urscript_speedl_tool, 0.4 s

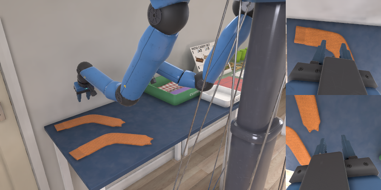R -66 506 1141, -28 95 12, 41 0 91, 43. L -352 506 1116, -27 87 42, 84 0 54, 40. Base. Camera 1477, -2 41 91, 100 4 0

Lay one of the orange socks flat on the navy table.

speedl(in_tool([0.000, 0.000, 0.000, 0.00, 0.00, 0.00]), a=5) # right
rq_move(139) # right
speedl(in_tool([0.000, 0.000, 0.000, 0.00, 0.00, 0.00]), a=5) # left
rq_move(146) # left
set_base([0.020, 0.204, -0.003])
